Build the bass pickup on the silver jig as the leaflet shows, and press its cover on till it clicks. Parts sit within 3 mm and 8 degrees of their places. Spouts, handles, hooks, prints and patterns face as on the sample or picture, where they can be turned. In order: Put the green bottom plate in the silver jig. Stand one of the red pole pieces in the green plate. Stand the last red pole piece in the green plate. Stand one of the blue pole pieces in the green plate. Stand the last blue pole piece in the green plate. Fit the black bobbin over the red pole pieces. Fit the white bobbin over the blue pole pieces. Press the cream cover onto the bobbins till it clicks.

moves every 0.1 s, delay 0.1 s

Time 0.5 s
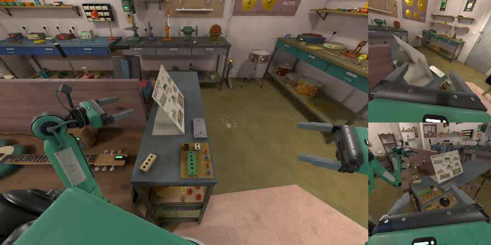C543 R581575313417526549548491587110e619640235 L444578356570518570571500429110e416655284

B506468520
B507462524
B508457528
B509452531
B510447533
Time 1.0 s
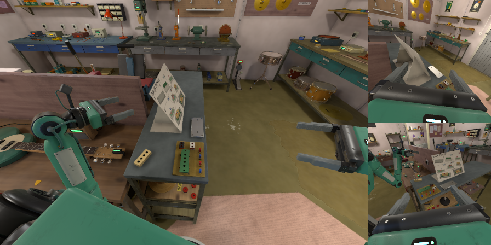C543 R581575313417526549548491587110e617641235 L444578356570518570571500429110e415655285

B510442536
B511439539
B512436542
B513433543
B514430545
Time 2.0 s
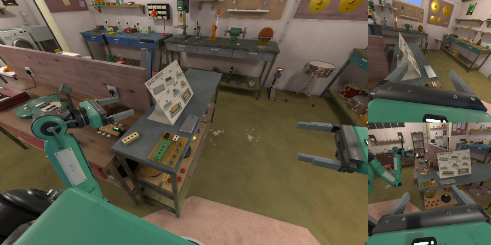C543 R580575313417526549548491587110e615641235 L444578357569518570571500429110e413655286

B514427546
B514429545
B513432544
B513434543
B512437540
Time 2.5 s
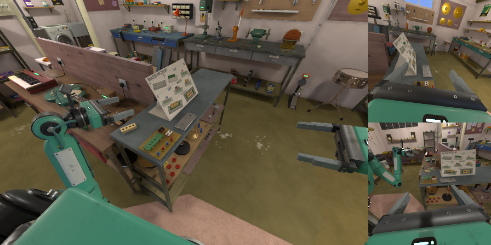C543 R580575313416526549548491587110e616640235 L444578356569518570571500429110e413655286

B511441537
B510445535
R498500499 L498501499 B509450533
B508455529
B507460525
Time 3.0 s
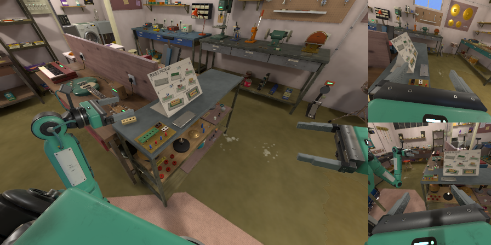C543 R580575313416526549548491587110e616640235 L443578356569518570571500429110e414655285

B506465522
B505471518
B504478514
B503484510
B502491506
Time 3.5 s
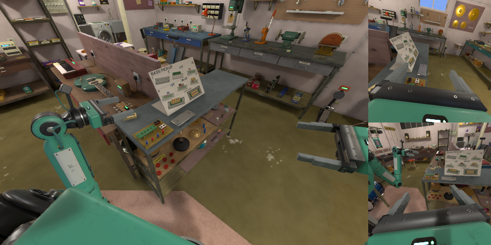C543 R580575313416526549548491587110e618640236 L443578356569518570571500429110e415655284

hold
hold
L498508505499500501500
L499517511498500502500
L501528518495500505500
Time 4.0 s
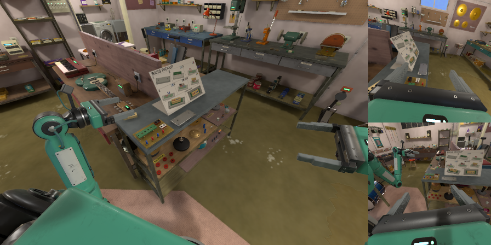C543 R580575313417526549548491587110e619640236 L444580358569519570571500429110e416655283

L501538523493500507500
L499545525492499507500e498501495
L499549525492499508500e499501495
L500549525492500508500e497500497
L499550524492500508460e495499499
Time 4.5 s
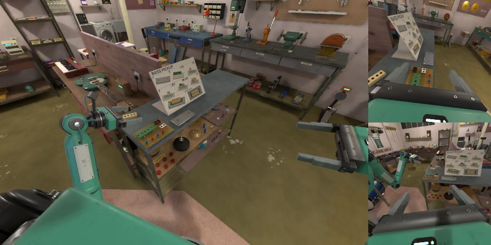C543 R580575313417526549548491587110e619641236 L444601371566537566571500430110e415656279

L499550523492499508460e496499499
L499550522493499508460e497499501
L499546520494500507475e499499502
L499541517495500505500e500499503
L499531513497499504500e500499503
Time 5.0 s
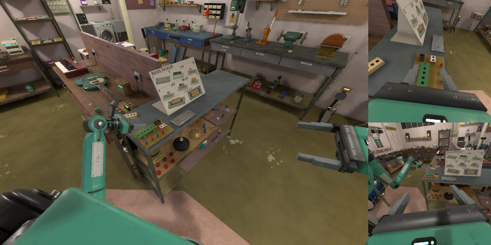C543 R580575313417526549548491587110e619641236 L443627383560553560571500430057e414656277

L499523508498499502500e500500503
L500514505499500501500e500499504
L500509503499500501500e500499504
L500505501
L500503500
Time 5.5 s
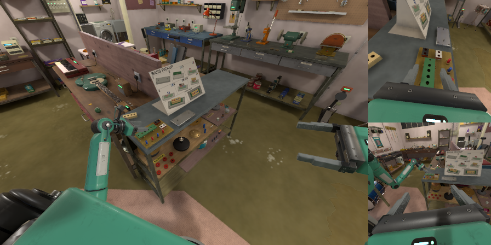C543 R580575313417526549548491587110e619640236 L443636387558557559571500430057e414656277

L500502500
hold
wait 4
L500500498
hold
L499501498
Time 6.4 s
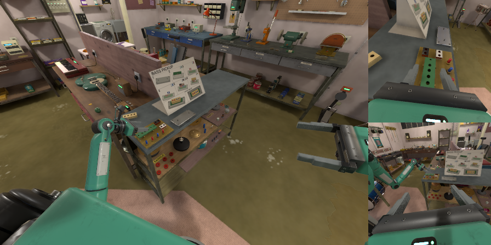C543 R580575313417526549548491587110e619640236 L443636387558557559572500430057e415656276

L499501499
hold
L501502500
L503508501
L505515503
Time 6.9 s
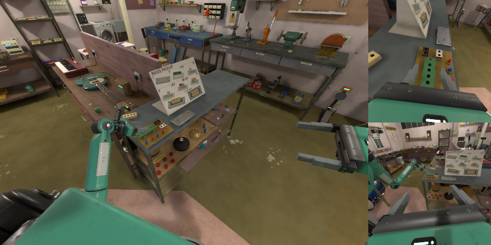C543 R580575313417526549548491587110e619640236 L443637387558557559572500430057e415656276

L505517503
L504515502
L502511500500500501500
L501508500
L500504500
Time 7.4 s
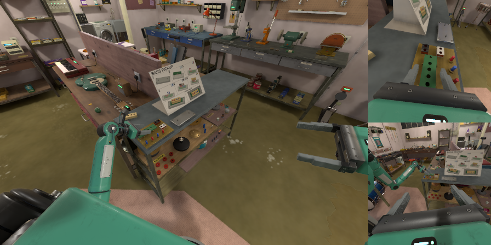C543 R580575313417526549548491587110e619640236 L446644388557557559571500430057e416657274

L500503500
hold
L500501499500500500475
hold
hold
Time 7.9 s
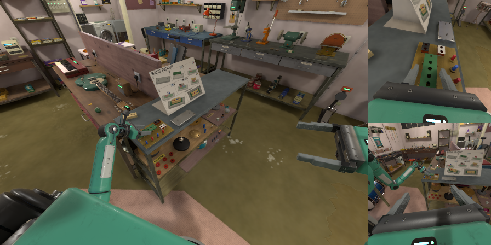C543 R580575313417526549548491587110e619640236 L446645388557557559572500430045e416657274

L500500499
L500495499e503499506
L500486499
L507480504500500500490
L519481511
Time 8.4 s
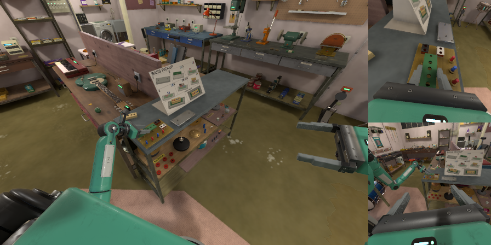C543 R580575313417526549548491587110e619641236 L446642388557557559572500430039e417657275

L531484519
L539488523e522495532
L542491525e527495532
L542494525e527494530
L541497525e526492528
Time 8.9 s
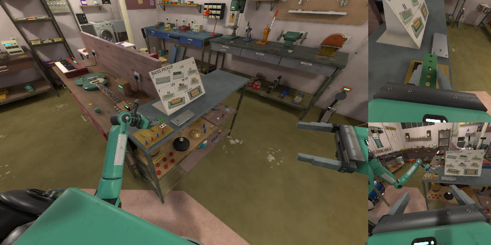C543 R580575313417526549548491587110e619640236 L462635398557558558571500430039e425655289

L542499525e527491526
L542502525e527491524
L542504525e527490523
L540507524e527490521
L537509523e525490518
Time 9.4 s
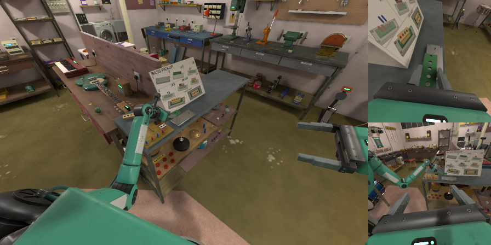C543 R580575312417526549548491587110e619641236 L484635412557558558571500430039e438651301

L530510518e521491514
L522510513
L514509508
L508506505
L504505503
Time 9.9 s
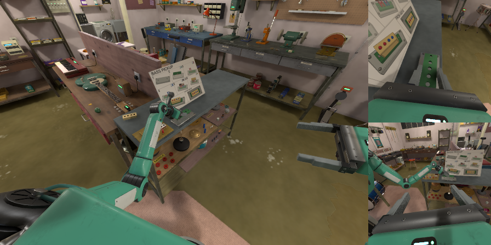C543 R580575312417526549548491587110e619641235 L499640421557558559572500430039e447647307

L502507501
L500506499
L499504499
L499502499
hold
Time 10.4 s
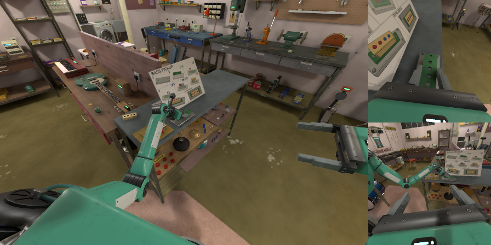C543 R580575312417526549548491587110e619641235 L500642422557558559572500430039e448647307

hold
hold
L499502499
L498504500
L498505500500500499500
L498505499
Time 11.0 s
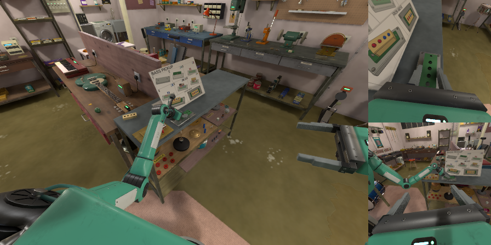C543 R580575312417526549548491587110e619641235 L500643423557557559572500430039e448648307

L499506499
L499506499
L499505500
L499505500
L500504499
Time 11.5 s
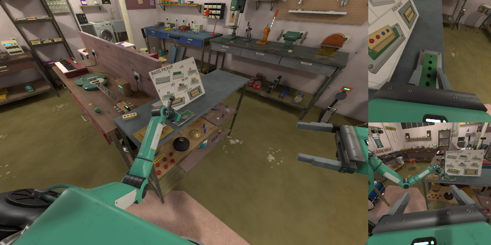C543 R580575312417526549548491587110e619641235 L500646423557557558571500430039e447648306

hold
hold
L499501500
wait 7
L499501499500500500517
hold
hold
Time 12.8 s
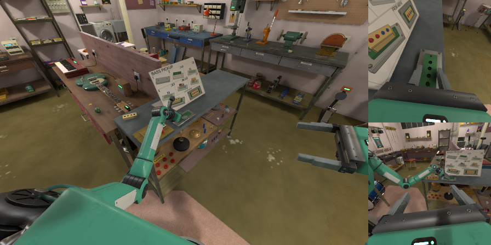C543 R580575312417526549548491587110e619641236 L500646423557557559572500430042e447648306

hold
L499499500
L500491500
L498482496
L488478485
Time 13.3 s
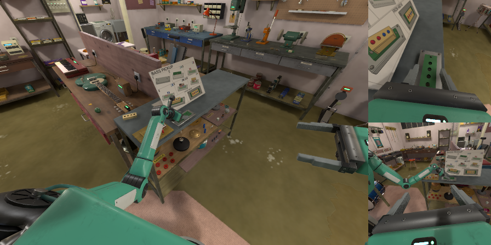C543 R580575312417526549548491587110e619641235 L500644422557557559572500430056e447648306

L477479473500500500470e487507489
L469483464e483511482
L467488459e479512477
L465494457e476513473
L464499458e475512470
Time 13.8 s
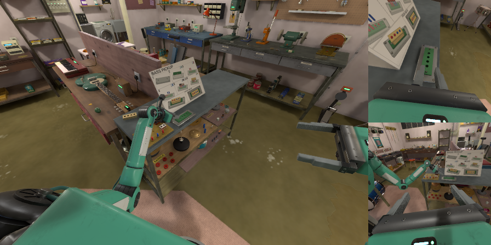C543 R580575312417526549548491587110e619641236 L486634406557557559572500430026e440652299

L466504460e476511468
L470507464e479509469
L477509472
L484509480
L490507488500500500500
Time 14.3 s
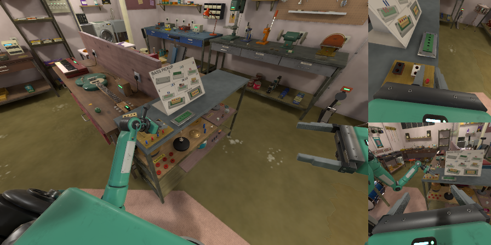C543 R580575312417526549548491587110e619641236 L472637389557557559572500430026e428658282

L494505493
L496504495
hold
L499501498
hold
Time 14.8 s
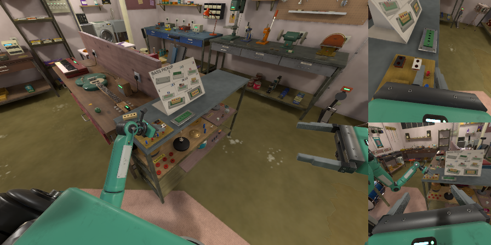C543 R580575313417526549548491587110e619641236 L469638386557557559572500430026e426659277

hold
L501506501
L503511503
L503512503
L502510501
L500507500
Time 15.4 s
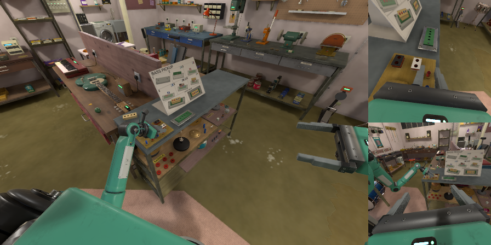C543 R580575313417526549548491587110e619641236 L470642387557557559572500430026e426659276

L499506499
L499504499
hold
L500501500
L500501500501500500474
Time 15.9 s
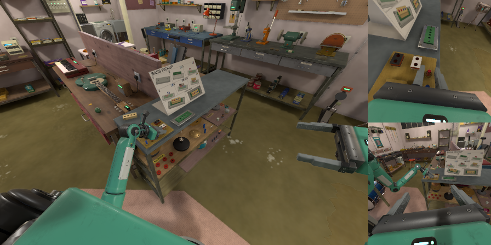C543 R580575313417526549548491587110e619641236 L470644387557557559572500430026e426660275

Le504500503
hold
hold
L499495499
L499486499
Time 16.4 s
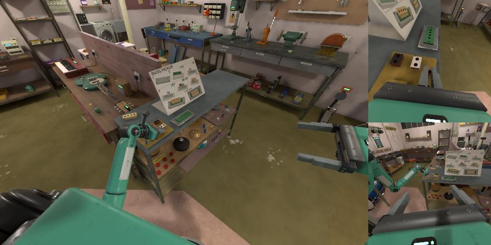C543 R580575313417526549548491587110e619640236 L470644387557557559572500430009e427660275

L505480505
L515481517
L524484528e518490540
L529489535e523488542
L531493537500500500500e525486540
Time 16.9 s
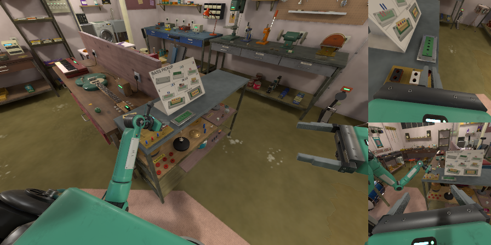C543 R580575313417526549548491587110e619640236 L477635396557557559572500430009e430657286

L531497538e524485537
L531501536e523485533
L529505534e522485528
L524508529e519487522
L517509521e514490516
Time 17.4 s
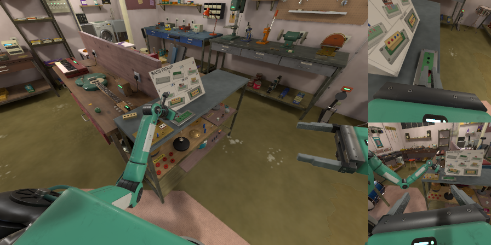C543 R580575312417526549548491587110e619641235 L493635415557557559571500430009e442650303

L511508513
L506506508
L503506504
L501506501
L500506500
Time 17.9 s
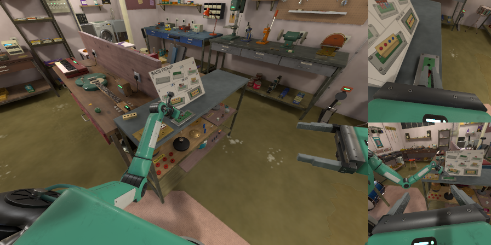C543 R580575312417526549548491587110e619641235 L498639421557557559572500430009e446648307

L499505499
L499503499
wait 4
L499500500
hold
hold
L499500499
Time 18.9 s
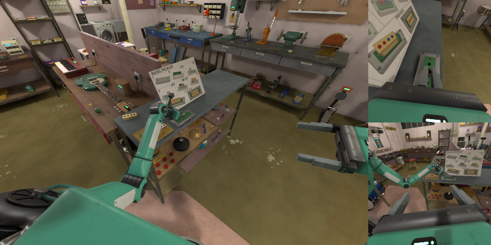C543 R580575312417526549548491587110e619641235 L498640421557557559572500430009e446648306

hold
L499501499
L498502499
L498504499500500499500
L498505499
L499506499
L500508499
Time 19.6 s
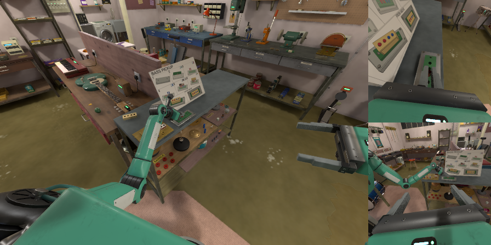C543 R580575312417526549548491587110e619641235 L498642421558556559572500430009e446648306

L499510499
L499509499
hold
hold
L499508499
L499510499
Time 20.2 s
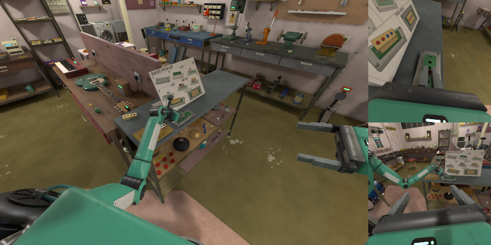C543 R580576312417526549548491587110e619641236 L498643421558555560572500430009e445649305

L499511499
hold
hold
hold
L499512499
L499513499
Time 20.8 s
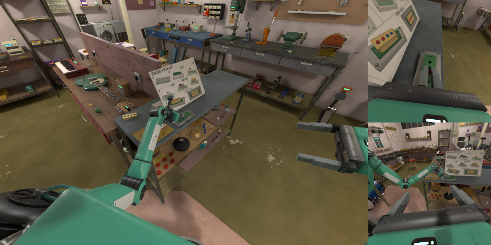C543 R580576313417526549548491587110e619641236 L498643422558555560572500430009e445649305

L499513499
hold
hold
L499506499
L499502499498500502517e504498504
L499501499
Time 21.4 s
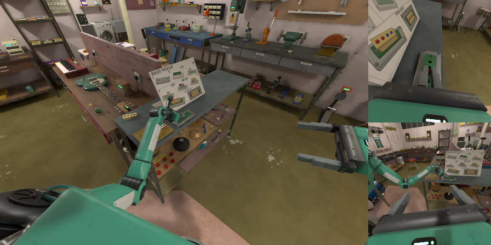C543 R580576313417526549548491587110e619641236 L498644421558555560572500430009e445649305

L499500499
hold
L499498499
L499491499
L498483497
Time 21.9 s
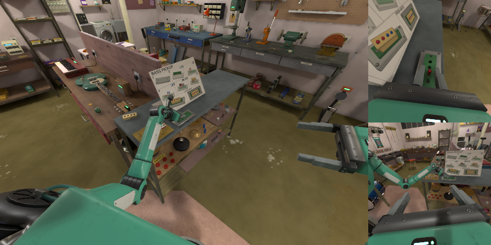C543 R580575312417526549548491587110e619640236 L498643421557557559572500430026e446649305

L489480487
L479482476e489505492
L471485467e484509484
L468488463e480510480
L466493461e477510478
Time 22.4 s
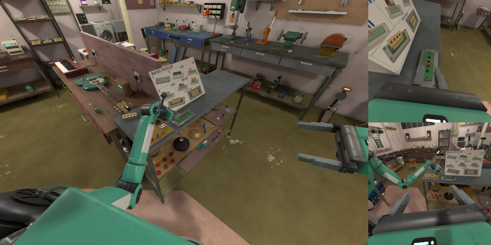C543 R580575312417526549548491587110e619641235 L489633410557557559572500430026e441651302

L465496461499500500500e477510476
L466500461e477509474
L466502461e476508471
L466505460e477507468
L466507461e478506466
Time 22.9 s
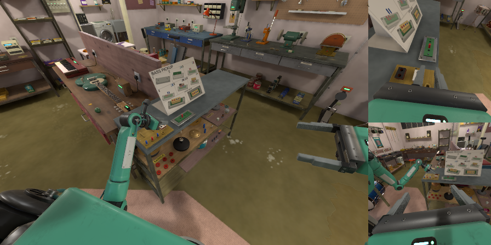C543 R580575312417526549548491587110e619641236 L471632390557557559572500431026e429657286

L469510465e481505467
L473511470500501501500e484503470
L480511477
L487510484
L492507490
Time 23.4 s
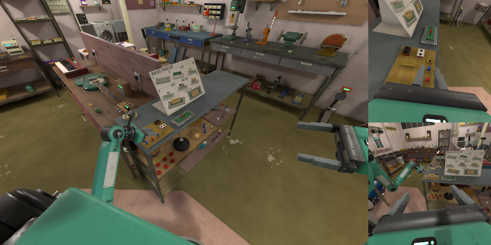C543 R580575313417526549548491587110e619641236 L458636375557558559571501430026e420659268

L494505494
L496504496
L498503497
hold
hold
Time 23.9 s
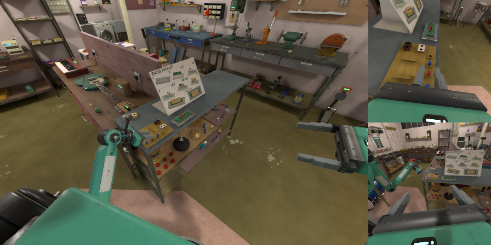C543 R580576313417526549548491587110e619641236 L456638372557558558571500430026e418660264

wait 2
L502506501
L505511503
L505513503499499500500
L502511502
L500508500500500500500
L500506499
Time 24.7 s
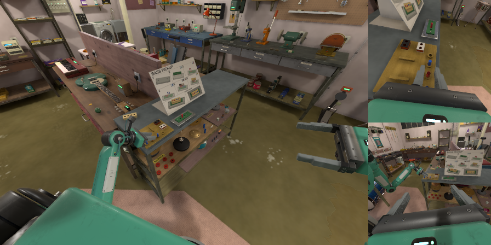C543 R580576313417526549548491587110e619641236 L457643374557558558572500431026e420660263

L500504499
L500503500
hold
hold
L499500499500500500474
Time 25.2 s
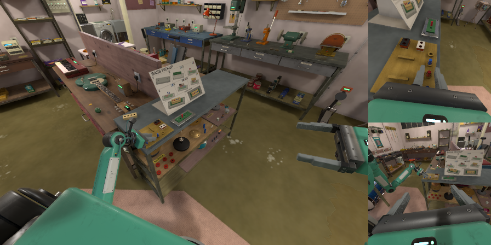C543 R580576313417526549548491587110e619641236 L457644374557558558572500430026e420660262

hold
hold
L500501499
L500499499
L500491499e502500509
L501482501
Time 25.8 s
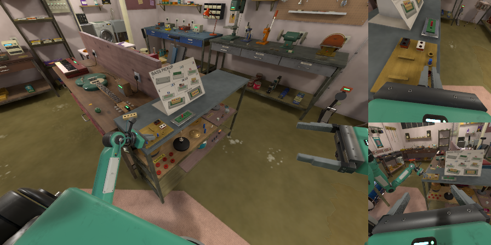C543 R580576313417526549548491587110e619641236 L457644374557558558572500430009e420660262

L509474510
L518472520
L526476531e515493550
L532483537e522491550
L535490540e524490546
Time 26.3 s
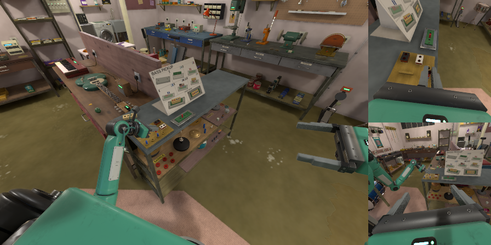C543 R580575313417526549548491587110e619641236 L464632382557558558572500430009e423658278

L535495541e524488542
L535500541e525488538
L535504541e526487534
L534509539e526487530
L531513536e524488525
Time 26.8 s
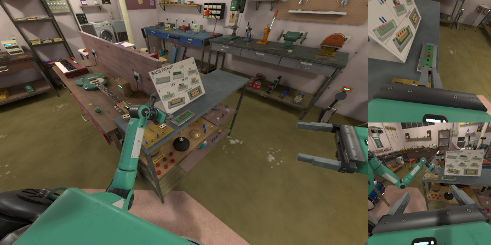C543 R580575312417526549548491587110e619641236 L483630404557558558572500430009e435652298

L524516527
L516516518
L508514510
L504511505
L502509501
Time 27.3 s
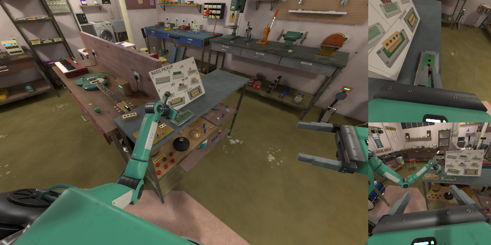C543 R580575312417526549548491587110e619640235 L494636417557558558572500430009e443649305

L500508500
L499506499
L499504499
hold
hold
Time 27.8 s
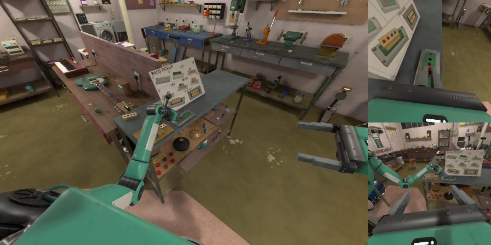C543 R580575312417526549548491587110e619640236 L495640418557558558572500430009e443649304

hold
L499503499
L499505499
L499508499
L500509499
L500511499
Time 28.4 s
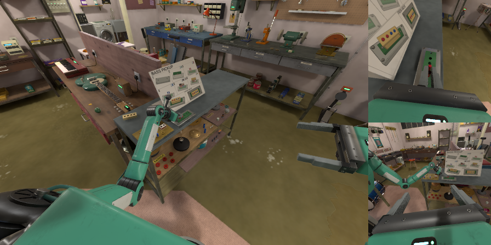C543 R580575312417526549548491587110e619640236 L495642418557558558572500430009e443650304

L499514499
L499513499
hold
hold
L499505499e505499502
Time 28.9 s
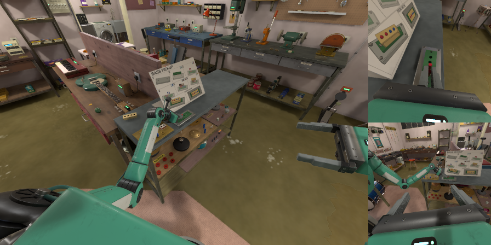C543 R580575313417526549548491587110e619641236 L495643418557556559572500430009e442650303

L499501499498500501517e505498503
hold
L499499499
hold
L500498499
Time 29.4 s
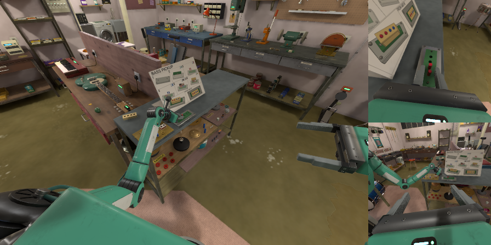C543 R580575312417526549548491587110e619640235 L495643417557558558572500430026e443650303

L500491499
L498483497
L487480486
L476483472
L468488462e480511478
